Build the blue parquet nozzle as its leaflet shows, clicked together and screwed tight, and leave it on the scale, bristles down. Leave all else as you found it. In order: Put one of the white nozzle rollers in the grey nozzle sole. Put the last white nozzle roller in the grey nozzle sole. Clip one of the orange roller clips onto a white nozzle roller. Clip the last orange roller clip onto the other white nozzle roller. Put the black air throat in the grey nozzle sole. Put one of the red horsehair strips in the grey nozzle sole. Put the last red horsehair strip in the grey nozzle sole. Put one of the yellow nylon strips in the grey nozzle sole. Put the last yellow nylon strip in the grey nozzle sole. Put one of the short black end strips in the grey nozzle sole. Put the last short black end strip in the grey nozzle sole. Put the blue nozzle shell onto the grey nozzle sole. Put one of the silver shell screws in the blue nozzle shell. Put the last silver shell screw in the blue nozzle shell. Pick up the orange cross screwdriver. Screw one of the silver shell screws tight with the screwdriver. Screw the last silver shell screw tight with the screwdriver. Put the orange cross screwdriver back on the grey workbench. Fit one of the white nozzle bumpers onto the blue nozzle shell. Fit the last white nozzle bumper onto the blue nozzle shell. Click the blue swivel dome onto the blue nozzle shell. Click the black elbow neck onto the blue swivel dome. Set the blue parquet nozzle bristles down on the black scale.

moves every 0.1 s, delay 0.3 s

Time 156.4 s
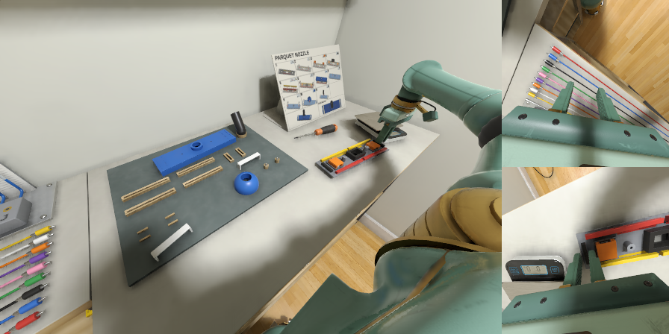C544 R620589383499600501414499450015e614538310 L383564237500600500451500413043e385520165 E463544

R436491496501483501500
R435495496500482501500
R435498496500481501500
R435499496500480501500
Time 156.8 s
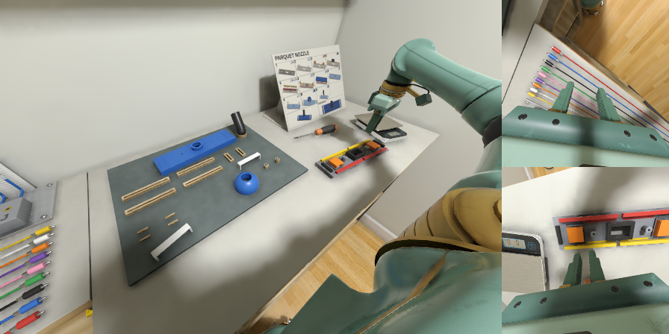C544 R598579382499600502425501434015e614537311 L383564237500600500451500413043e385520165 E463544

R435499495501479501500
R435500495501479501500
R436500495501479500500e475501523
R436500496501478500500e471499524
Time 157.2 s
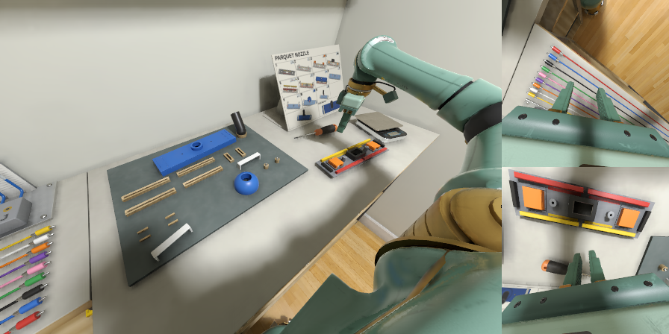C544 R571578380498600503447501415015e607538318 L383564237500600500451500413043e385520165 E463544

R436499496501478501500
R436499496501478500500
R437499496501478500500
R437499496502478500500
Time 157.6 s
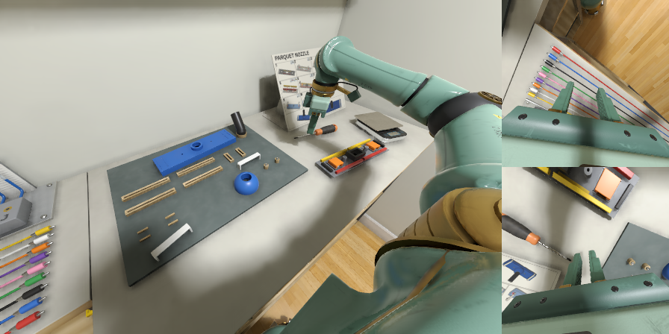C544 R543578377497600504476503403015e595538328 L383564237500600500451500413043e385520165 E463544

R437500496502478501500
R436500496502479501500
R437500496502480500500
R437499496502480500500
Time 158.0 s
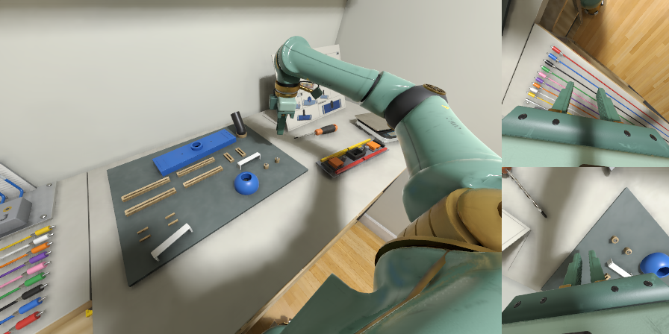C544 R516578375497600504508505400015e577539337 L383564236500600500451500413043e385520165 E463544

R437499496502481500500
R436499496502482500500
R437499496502483500500
R439500496502485500500
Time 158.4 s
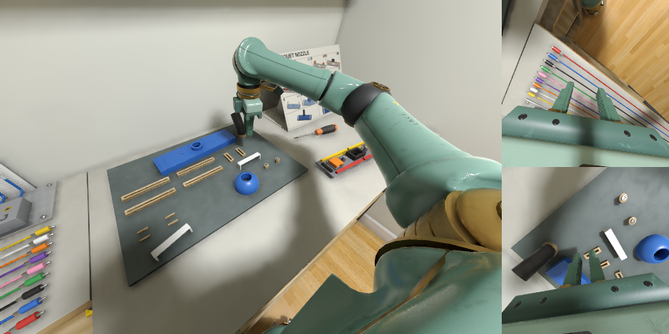C544 R489578373495600505537506407015e553539341 L383564236500600500451500413043e385520165 E463544

R445501497502487500500
R452502498502490501500
R465506498502493501500
R478510499502495500500
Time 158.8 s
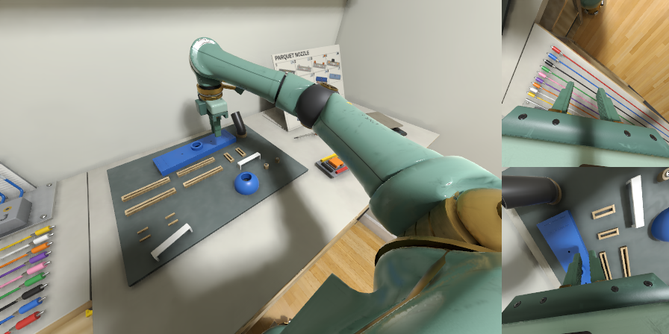C544 R463578371495600505558507419015e527539336 L383564236500600500451500413043e385520165 E463544

R490510501
R498508502
R501504501
hold
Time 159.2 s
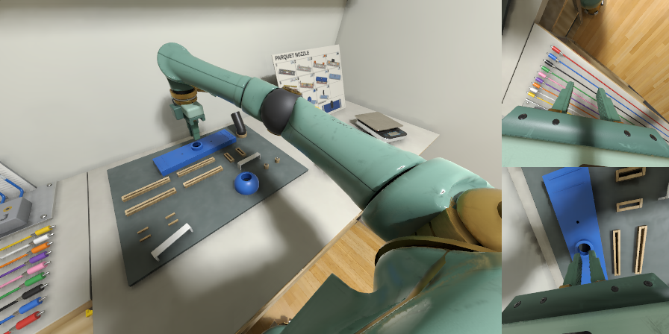C544 R450581369495600506567508426015e514540331 L383564236500600500451500413043e385520165 E463544

hold
hold
hold
R501499500500500501540
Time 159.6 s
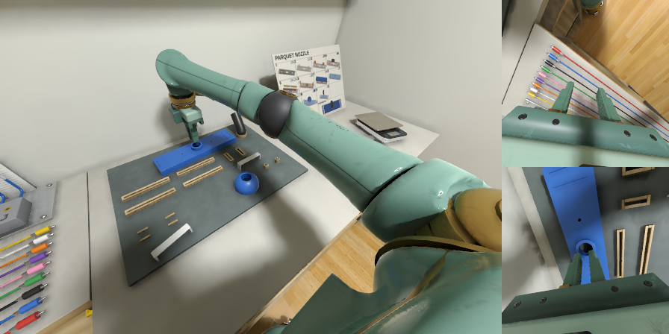C544 R449583370495600507566509426015e515540331 L383564237500600500451500413043e385520165 E463544

R501499500500500501540
R501499499500500500540
R500499499500500500540
R500499499500500500538
hold
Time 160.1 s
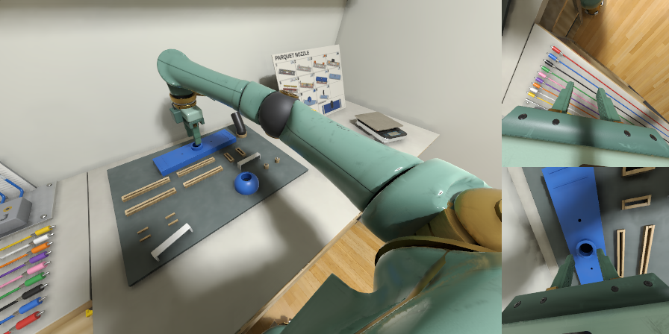C544 R450583370494600507566509426055e515540331 L383564236500600500451500413043e385520165 E463544

hold
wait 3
R501504500
R501510501
R501517501
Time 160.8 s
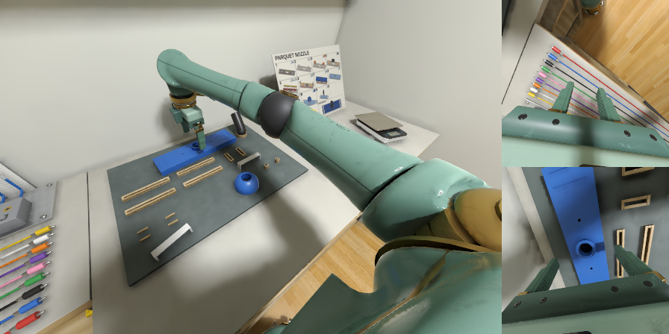C544 R450583370494600507566509426104e515540331 L383564236500600500451500413043e385520165 E463544

R501520500
R501521500
R501518500
R501513500
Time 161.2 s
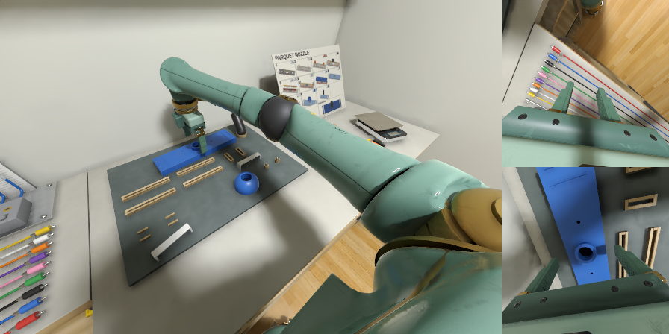C544 R450589370494600507566509425104e516544331 L383564236500600500451500413043e385520165 E463544

hold
hold
R500499499
hold
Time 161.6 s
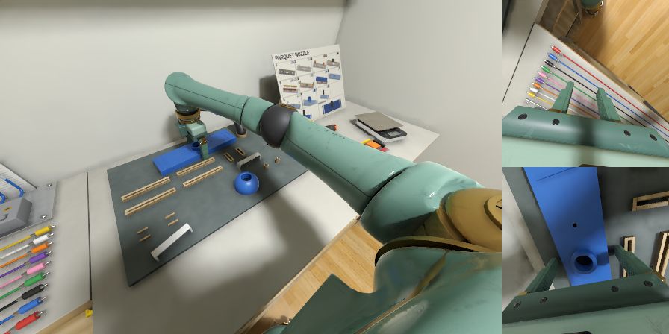C544 R450595370494600507566509425104e516547331 L383564236500600500451500413043e385520165 E463544

R500499499500500500465
hold
hold
hold
hold
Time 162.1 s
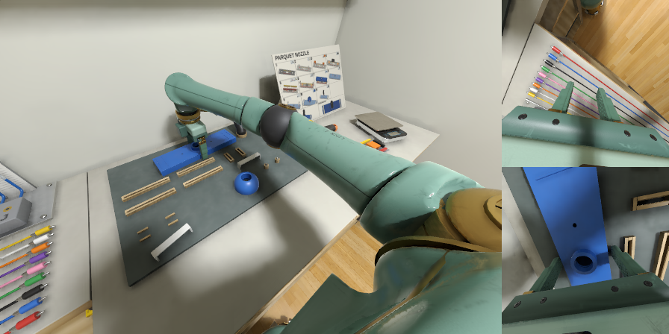C544 R450595370494600507566509425080e516547331 L383564236500600500451500413043e385520165 E463544

hold
R501490500
R502480500
R504466500
R508456500499501500500
R516448501499502500500e513471506
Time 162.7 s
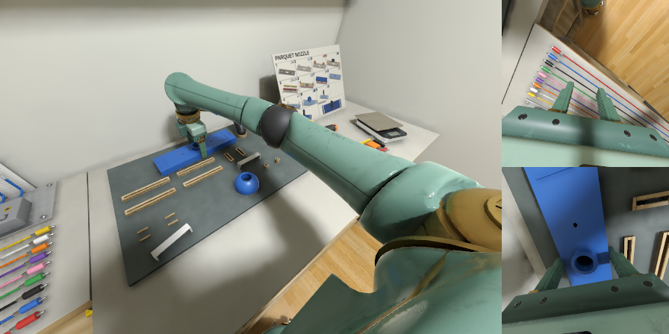C544 R450593370494600507566509426080e516545331 L383564236500600500451500413043e385520165 E463544

R525446502500502500500
R536450503500502500500
R544456504499502500500
R550464505499503499500
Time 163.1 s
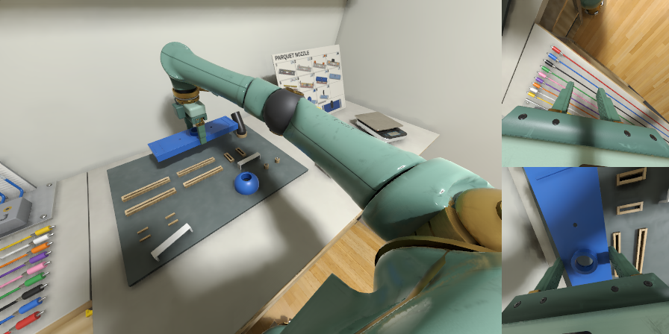C544 R455574371494600507565509424080e522535334 L383564236500600500451500413043e385520165 E463544

R554470505499503499500
R558477505499502499500
R561481505499502500500
R562486505498503499500
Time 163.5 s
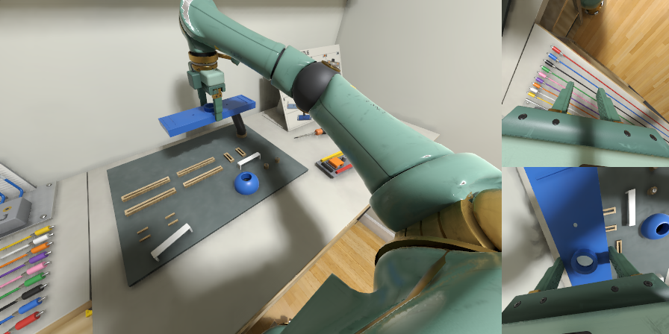C544 R473557373494600508562510422080e540527339 L383564236500600500451500413043e385520165 E463544

R562489505498503499500
R562493505499503499500
R563495505499503500500e549497489
R563498506499503499500
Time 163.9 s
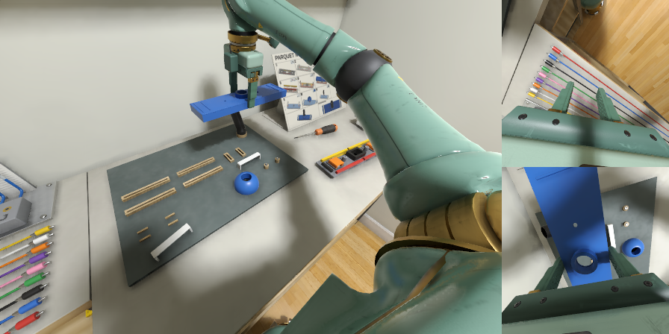C544 R498549376494600507560509420080e561524339 L383564236500600500451500413043e385520165 E463544

R563499506499503499500
R563503505e541504484
R563505505500502500500
R562508505500503500500
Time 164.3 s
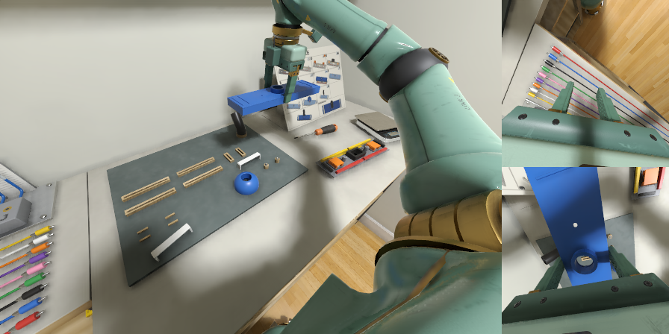C544 R524548379495600506556508418080e580525334 L383564236500600500451500413043e385520165 E463544

R561512505499503499500
R559518505499503499500
R556524505
R551532504500502500500
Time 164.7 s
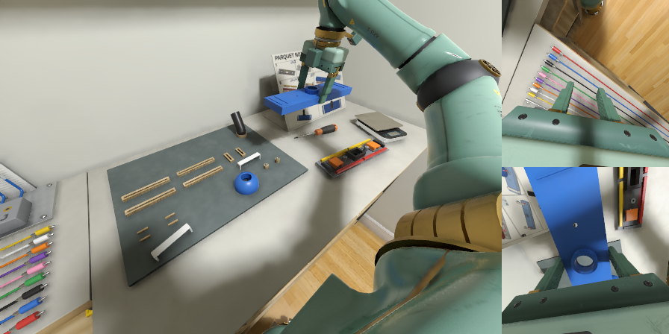C544 R550551382495600506554508416080e596529327 L383564236500600500451500413043e385520165 E463544

R544539503500502500500
R532543502500502499500
R521542501
R512537500501501500500
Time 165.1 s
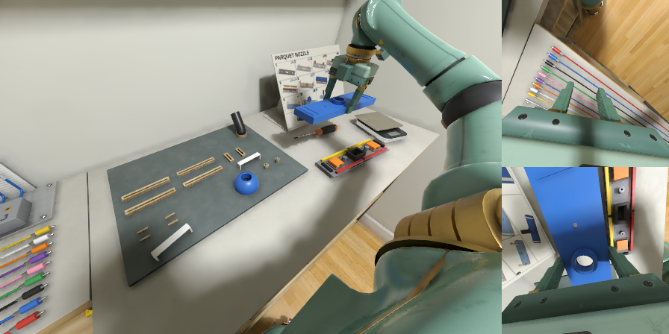C544 R573563384495600506551507414080e606535320 L383564236500600500451500413043e385520165 E463544

R505531500
R501521499
R500511499
R500503499
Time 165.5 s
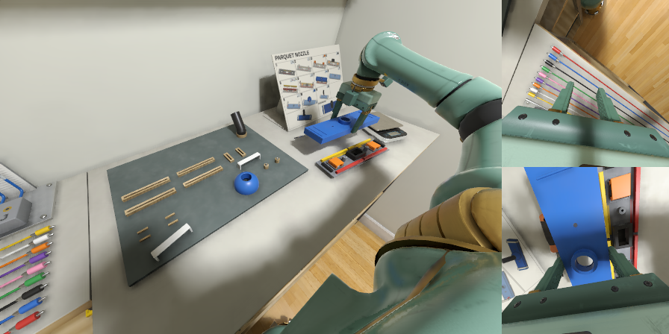C544 R581578385496600506549507413080e610537316 L383564236500600500451500413043e385520165 E463544

hold
hold
hold
hold
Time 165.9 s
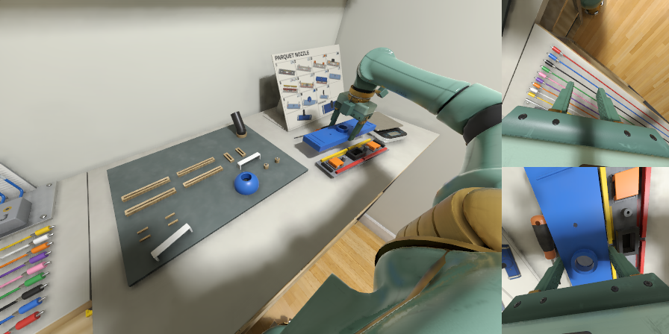C544 R581584385496600506549508413080e611538315 L383564236500600500451500413043e385520165 E463544

R506499488
R511499476501500500500
R516498466
R518498463501500501500
R516504467e520504466
